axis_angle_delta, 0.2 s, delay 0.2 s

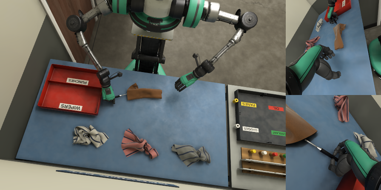R 477 -210 817, -3 -2 -100, 91 42 -4, 5, tips 18 33 106, 18 59 108, 7 46 62, -10 43 56, -22 41 51. L 347 241 937, 1 0 -100, -50 87 0, 60, tips 15 -9 125, 21 -84 126, 4 -84 126, -13 -85 122, -28 -87 109. Base. Camera 909 -25 2083, -36 2 -93, -13 99 7

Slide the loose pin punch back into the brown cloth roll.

right position: -0.8 1.3 0.0; rotation: -0.98 0.00 0.21 0.1; gripper: 1.1; thumb: 0.0 -0.3 0.1; index: -0.1 0.7 0.0; middle: 0.0 -0.2 0.8; ring: 0.0 -0.1 0.6; little: 0.0 -0.2 0.5
left position: 0.0 0.0 0.0; gripper: 6.0; thumb: 0.0 0.0 0.0; index: 0.0 0.0 0.0; middle: 0.0 0.0 0.0; ring: 0.1 0.0 0.0; little: 0.0 0.0 0.0
base: 0.0 0.0 0.0
